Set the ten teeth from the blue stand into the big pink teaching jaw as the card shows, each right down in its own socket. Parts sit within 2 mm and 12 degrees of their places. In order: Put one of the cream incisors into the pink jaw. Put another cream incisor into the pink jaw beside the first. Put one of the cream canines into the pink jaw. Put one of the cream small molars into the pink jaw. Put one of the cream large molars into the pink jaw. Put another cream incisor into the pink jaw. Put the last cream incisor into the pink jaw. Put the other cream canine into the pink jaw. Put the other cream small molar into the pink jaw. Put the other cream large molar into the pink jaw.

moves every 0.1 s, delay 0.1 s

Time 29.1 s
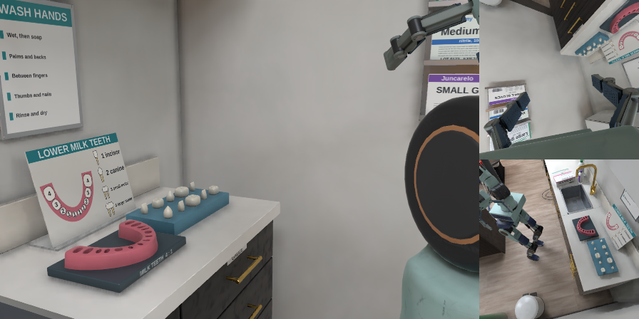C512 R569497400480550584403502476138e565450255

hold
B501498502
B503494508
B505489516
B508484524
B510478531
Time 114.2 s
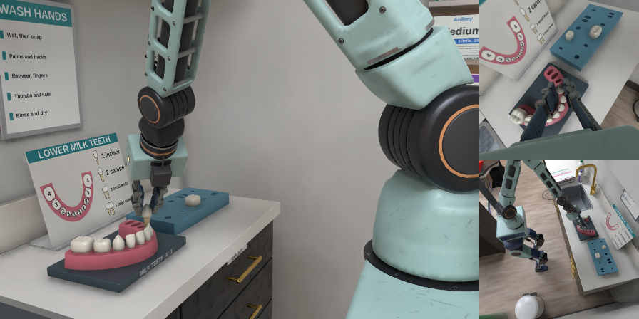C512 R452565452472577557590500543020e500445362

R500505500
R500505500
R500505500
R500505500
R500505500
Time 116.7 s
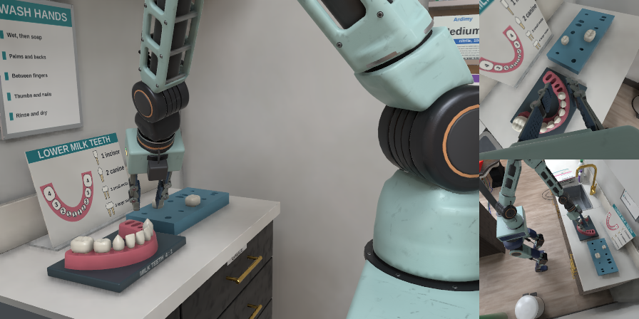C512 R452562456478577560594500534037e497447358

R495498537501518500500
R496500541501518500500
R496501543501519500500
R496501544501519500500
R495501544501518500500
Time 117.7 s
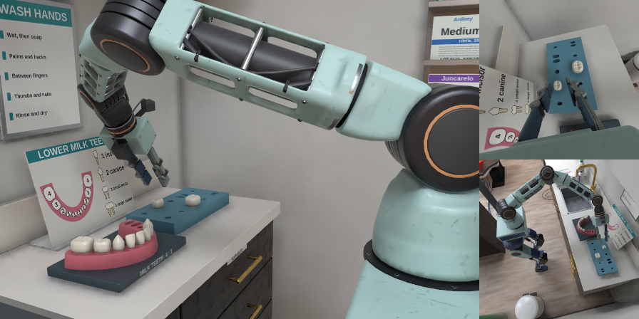C512 R447561498522576561594499466037e471488380

R498512511501505500500
R499508505
R500504502
R500502500500500501500
hold
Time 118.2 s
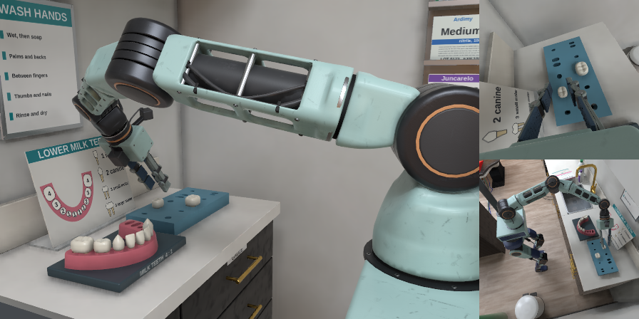C512 R446566503529575560590500457037e471497389

hold
hold
hold
R500507500
R500515500
R500520500
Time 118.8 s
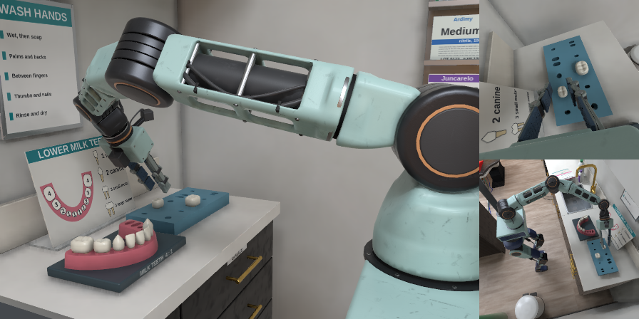C512 R446568503528575560590500457037e471498389

R500519500
R500513500
R499506500500500500480
R500503499
hold
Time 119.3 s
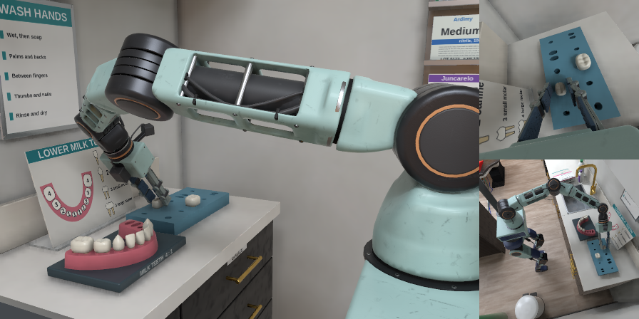C512 R446575503528575560590500457037e470502389

hold
hold
R500493500500500500491
R500486500
R499477500500498500500
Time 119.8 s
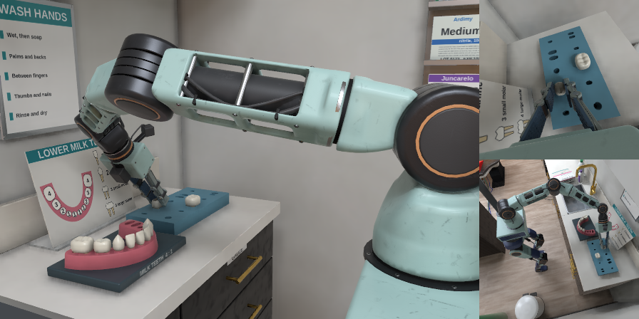C512 R446575503528575560590500457024e470502389

R499473500500496500500e501484492
R500470494500491500500
R500470487500485500500
R501476481501482500500
R501486479500483500500
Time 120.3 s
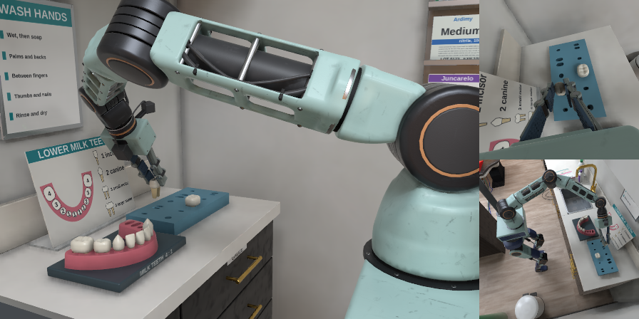C512 R446562502521575562594500467024e472488381

R500493477500483499500
R501495475500482499500
R502496472500481500500
R502497470499482500500
R501498468499482500500
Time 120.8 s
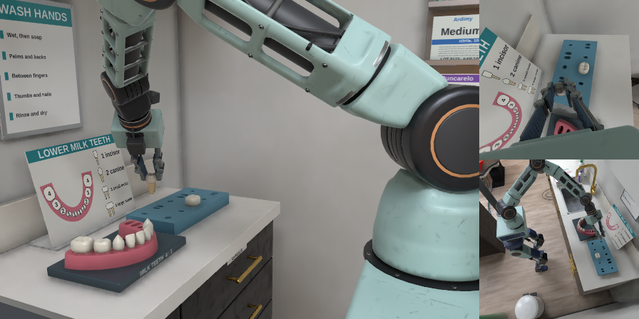C512 R447556488497575567600500505024e480466369

R501499467499482500500
R502499466500481500500
R502500467500481500500
R501501471499481500500
R501503474499482500500
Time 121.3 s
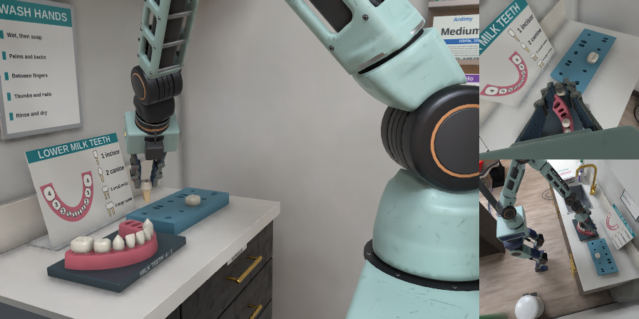C512 R448556469474575561592500540024e499446369

R501507477499485500500
R500512480499487500500
R500515488499491500500
R500515496499494500500
R500512499
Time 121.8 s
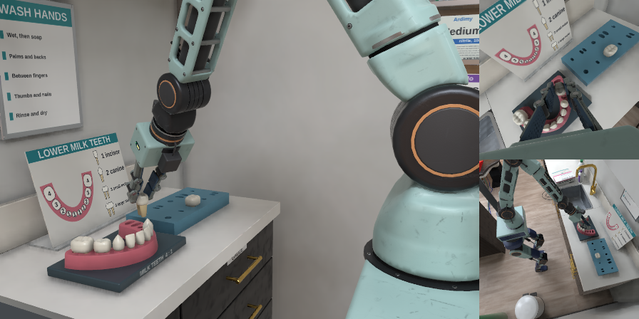C512 R449561458459575552578500562024e512439380

R501506500500499500500
R500502500
R500501500500499500500
hold
hold
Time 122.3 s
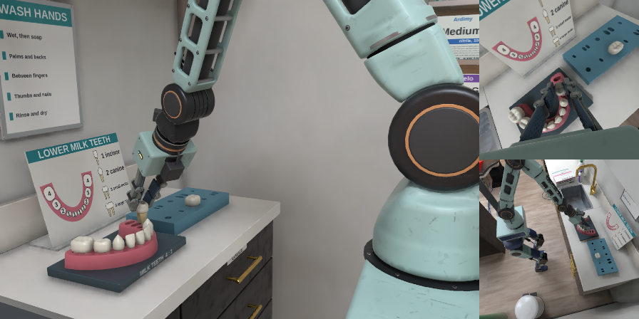C512 R449564458457575550576500565024e512440383

hold
hold
R501502500
R501504500
R501505500
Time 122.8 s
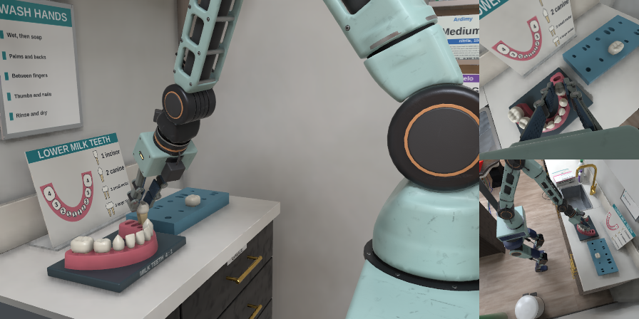C512 R449565458457575550576500566024e512440384

R501505501500499501500
R501505501
R500505500
R500505500
R500505500
